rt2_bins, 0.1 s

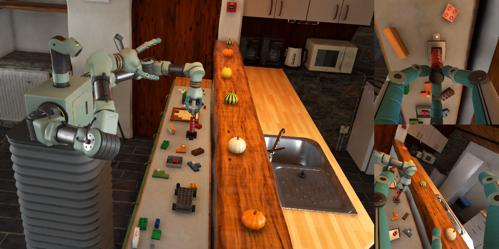R 406 -21 578, 52 85 -7, 85 -52 4, 142, tips 0 -82 147, 71 41 147, -71 41 147. L 546 477 151, 0 0 -100, 83 56 0, 23, tips 0 19 146, 17 -10 146, -18 -10 146. Base. Camera 716 -1341 960, -10 89 -44, 99 14 6

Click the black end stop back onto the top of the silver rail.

0 128 128 128 128 128 128 0 128 128 128 128 128 128 128 128 128 128 128 129 128 128 128 208 128 130 128 129 127 128 126 127 128 128 128 128
